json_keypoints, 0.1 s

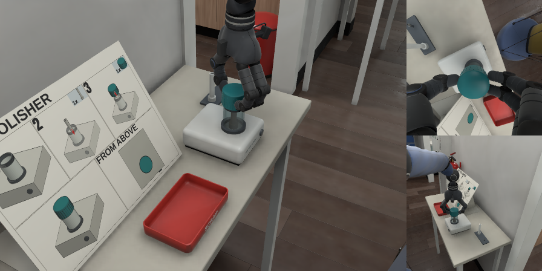R 608 107 998, 0 1 -100, -99 11 0, 53, tips 0 -41 166, 15 35 162, -15 35 162. Camera -2 685 1566, 61 -48 -63, -62 -78 0
{"arm": {"points": [607.7, 106.2, 1118.3, 644.6, 103.5, 998.4, 571.7, 111.5, 998.2], "thumb": [0.0, -40.8, 166.1], "index": [15.2, 34.9, 161.9], "middle": [-15.2, 35.0, 161.7]}}

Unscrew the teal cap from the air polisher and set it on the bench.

{"arm": {"points": [607.7, 106.7, 1118.3, 634.7, 109.7, 998.3, 580.7, 106.4, 998.3], "thumb": [0.0, -30.7, 162.4], "index": [15.2, 28.8, 158.8], "middle": [-15.2, 28.8, 158.5]}}
